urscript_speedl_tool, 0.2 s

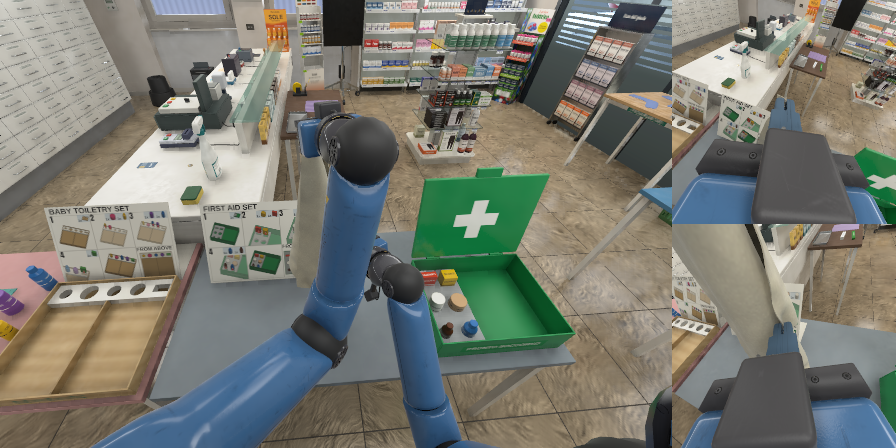R 19 489 474, -47 31 83, 87 0 49, 2. L -41 207 484, -33 26 91, 94 0 34, 2. Base. Camera 1649, 0 68 73, 100 0 0

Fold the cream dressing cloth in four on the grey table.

speedl(in_tool([0.000, 0.000, 0.000, 0.00, 0.00, 0.00]), a=5) # right
rq_move(255) # right
speedl(in_tool([0.000, 0.000, 0.000, 0.00, 0.00, 0.00]), a=5) # left
rq_move(250) # left
set_base([0.000, 0.000, 0.00])
